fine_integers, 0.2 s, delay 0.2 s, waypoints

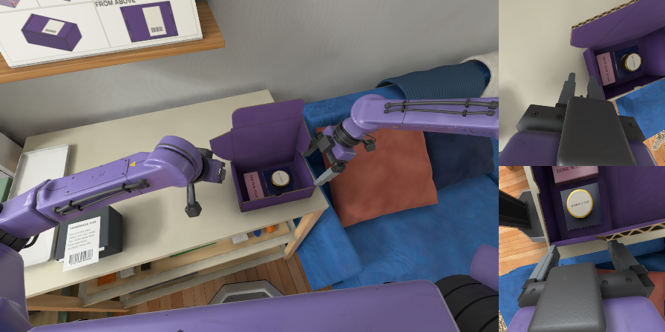R 459 -230 858, -6 43 -90, 99 12 -1, 94. L 438 49 902, 40 -25 -88, -33 -94 12, 26. Base. Head -6 57. Camera 118 -6 1419, 54 -6 -84, -11 -99 0
45904,-23030,85787,-18418,-20719,-4158,9383,43757,4889,90215,28409,-4477,6581,2585,0,0,0,-1053,9958

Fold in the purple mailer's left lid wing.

45921,-23030,85281,-18506,-20699,-4168,9391,45563,7715,91215,24386,-9770,8387,2585,0,1,8,-1069,9938
